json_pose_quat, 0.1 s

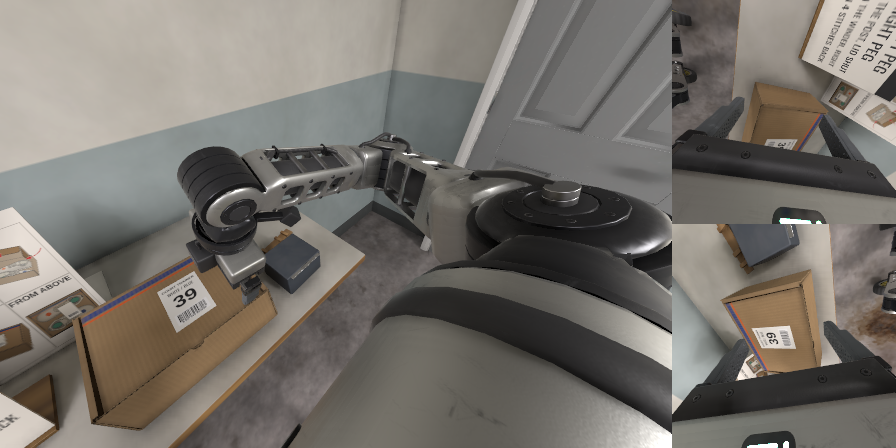R 377 -108 233, 37 8 -93, -93 9 -36, 105. L 377 199 234, 37 -8 -93, 93 9 36, 105. Base. Head -48 44. Camera 95 -61 552, 48 -54 -69, -75 -67 0
{"right": {"position": [0.377, -0.108, 0.233], "rotation": [0.166, -0.668, 0.719, -0.099], "gripper": 0.105}, "left": {"position": [0.377, 0.199, 0.234], "rotation": [0.163, 0.668, 0.719, 0.099], "gripper": 0.105}, "base": [0.000, 0.000, 0.000], "head": [-0.842, 0.760]}

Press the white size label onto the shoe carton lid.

{"done": true}
